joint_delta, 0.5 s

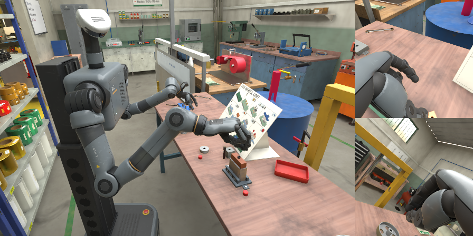R joints 11 21 2 126 -4 -63 24, 608 -339 1117, 63 -14 -77, 75 -16 64, 0, tips 16 41 123, 24 52 125, 6 50 124, -13 41 61. L joints -10 20 0 132 -5 -86 88, 486 371 947, 47 -25 -85, -32 -94 10, 31, tips 16 -14 123, 26 -79 125, 6 -44 75, -13 -40 67. Torso joints 675. Base. Camera 426 -885 1485, -4 90 -44, 100 3 -3

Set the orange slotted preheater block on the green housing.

R499500500499500501500500t500503499i500498500m500499499r500500500 L375433394475328644662501t500500500i500500500m500500500r500500500 B500500500
